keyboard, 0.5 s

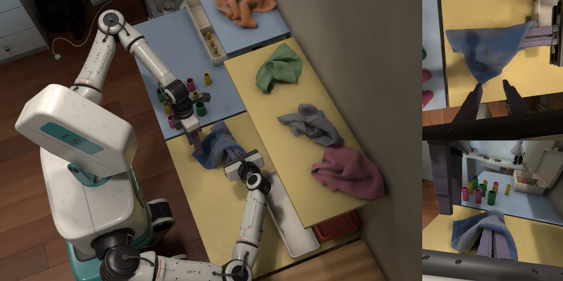R -65 1444 744, -38 47 80, 90 0 43, 4. L -175 1419 732, 12 96 -25, 48 -27 -83, 50. Base. Camera 1515, -8 88 47, 100 9 0

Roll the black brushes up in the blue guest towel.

R> x4 L> r13 w14 i2 q4
